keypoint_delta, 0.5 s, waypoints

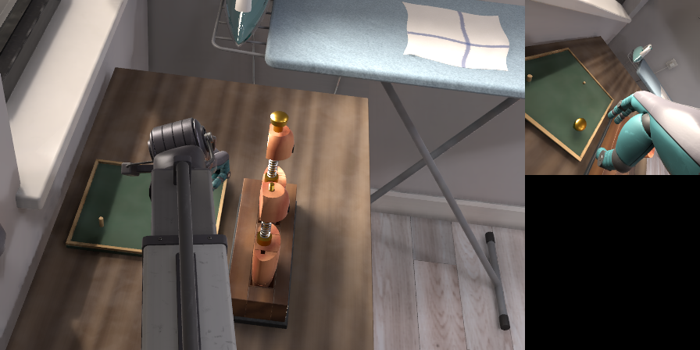R -24 931 905, 18 98 -8, 8 6 100, 53, tips 15 13 122, 24 81 123, 6 81 123, -9 32 79, -18 32 70. Base. Camera 1053, 6 69 72, 100 -9 0

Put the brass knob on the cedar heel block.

R467563512540493505486501508t500499500i500500500r500500499l500500500 B500500500
